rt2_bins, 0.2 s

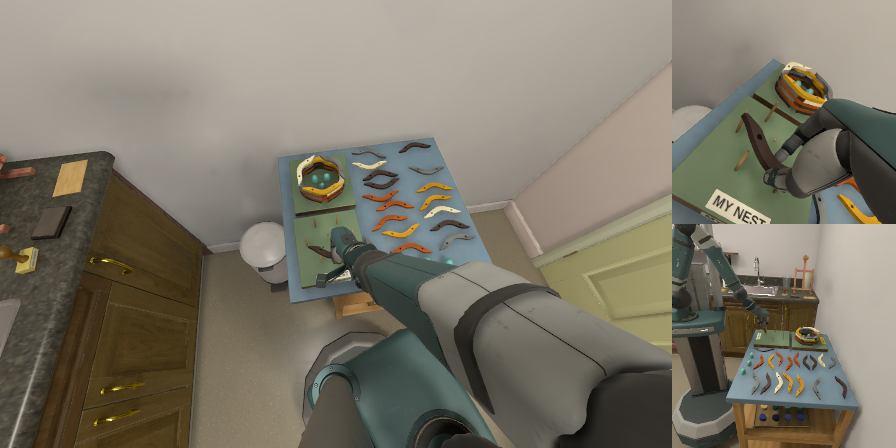R 73 433 116, -19 7 -98, 34 94 0, 4, tips 15 34 125, 15 62 126, 7 44 69. Base. Head 62 63. Camera -30 229 740, 21 40 -89, 88 -47 0

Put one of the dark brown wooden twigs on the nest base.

0 134 130 127 125 124 132 255 128 128 128 128 128 128 128 128 128 128 128 128 128 128
